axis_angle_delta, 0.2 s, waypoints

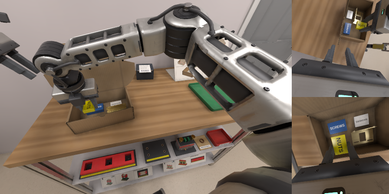R 467 64 946, 26 -1 -96, -6 -100 0, 39. L 583 209 1063, -2 -45 -89, -100 6 -1, 34. Base. Head -22 40. Camera 118 -32 1234, 71 -29 -64, -38 -93 0

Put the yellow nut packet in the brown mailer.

right position: 0.0 0.0 -4.2; rotation: 0.09 -0.10 0.99 0.1; gripper: 2.9
left position: 0.0 0.0 0.0
base: 0.0 0.0 0.0
